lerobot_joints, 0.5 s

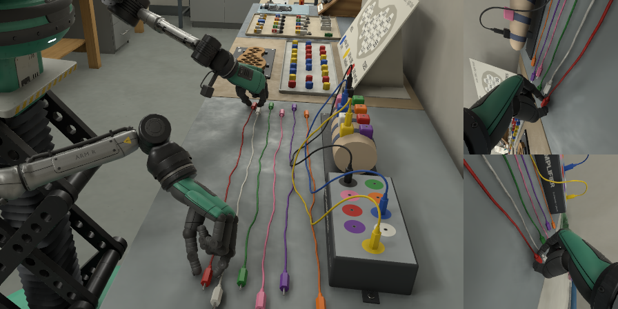R joints 6 32 -25 112 -16 -82 22, 452 -304 14, -1 -58 -81, 100 -2 0, 7, tips 15 31 125, 15 63 126, 6 44 75, -10 40 66, -21 39 59. L joints 16 56 -40 113 0 -72 36, 460 347 15, 6 57 -82, -100 9 -1, 5, tips 15 -33 125, 16 -62 126, 6 -44 74, -10 -40 66, -21 -39 60. Torso joints 310. Base. Camera 555 -814 508, -12 86 -49, 99 14 1
{"right_j1.pos": 6.1, "right_j2.pos": 32.3, "right_j3.pos": -25.4, "right_j4.pos": 112.2, "right_j5.pos": -16.2, "right_j6.pos": -81.9, "right_j7.pos": 21.6, "right_grip.pos": 8, "right_thumb_x.pos": 14.8, "right_thumb_y.pos": 30.9, "right_thumb_z.pos": 124.6, "right_index_x.pos": 15.1, "right_index_y.pos": 62.7, "right_index_z.pos": 126.0, "right_middle_x.pos": 6.5, "right_middle_y.pos": 43.9, "right_middle_z.pos": 74.7, "right_ring_x.pos": -9.8, "right_ring_y.pos": 40.3, "right_ring_z.pos": 65.9, "right_little_x.pos": -21.4, "right_little_y.pos": 38.9, "right_little_z.pos": 59.2, "left_j1.pos": 15.6, "left_j2.pos": 56.1, "left_j3.pos": -40.0, "left_j4.pos": 112.7, "left_j5.pos": 0.1, "left_j6.pos": -72.2, "left_j7.pos": 35.6, "left_grip.pos": 5, "left_thumb_x.pos": 14.6, "left_thumb_y.pos": -33.0, "left_thumb_z.pos": 124.7, "left_index_x.pos": 15.6, "left_index_y.pos": -61.6, "left_index_z.pos": 126.2, "left_middle_x.pos": 6.1, "left_middle_y.pos": -43.6, "left_middle_z.pos": 74.1, "left_ring_x.pos": -9.7, "left_ring_y.pos": -39.9, "left_ring_z.pos": 65.9, "left_little_x.pos": -21.5, "left_little_y.pos": -39.3, "left_little_z.pos": 59.6, "t1.pos": 310.1, "forward.pos": 0.0, "left.pos": 0.0, "turn_left.pos": 0.0}

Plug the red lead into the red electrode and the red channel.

{"right_j1.pos": 6.1, "right_j2.pos": 32.3, "right_j3.pos": -25.2, "right_j4.pos": 112.1, "right_j5.pos": -15.5, "right_j6.pos": -81.9, "right_j7.pos": 21.4, "right_grip.pos": 0, "right_thumb_x.pos": 14.8, "right_thumb_y.pos": 39.8, "right_thumb_z.pos": 122.9, "right_index_x.pos": 16.3, "right_index_y.pos": 51.0, "right_index_z.pos": 123.9, "right_middle_x.pos": 6.4, "right_middle_y.pos": 43.9, "right_middle_z.pos": 73.7, "right_ring_x.pos": -9.8, "right_ring_y.pos": 40.3, "right_ring_z.pos": 66.0, "right_little_x.pos": -21.1, "right_little_y.pos": 38.9, "right_little_z.pos": 59.3, "left_j1.pos": 15.5, "left_j2.pos": 56.1, "left_j3.pos": -40.0, "left_j4.pos": 112.5, "left_j5.pos": 0.1, "left_j6.pos": -72.1, "left_j7.pos": 35.6, "left_grip.pos": 0, "left_thumb_x.pos": 15.8, "left_thumb_y.pos": -45.0, "left_thumb_z.pos": 121.2, "left_index_x.pos": 17.5, "left_index_y.pos": -47.2, "left_index_z.pos": 122.2, "left_middle_x.pos": 6.1, "left_middle_y.pos": -43.6, "left_middle_z.pos": 71.1, "left_ring_x.pos": -9.7, "left_ring_y.pos": -39.9, "left_ring_z.pos": 62.9, "left_little_x.pos": -21.5, "left_little_y.pos": -39.3, "left_little_z.pos": 56.6, "t1.pos": 309.8, "forward.pos": 0.1, "left.pos": 0.1, "turn_left.pos": 0.0}
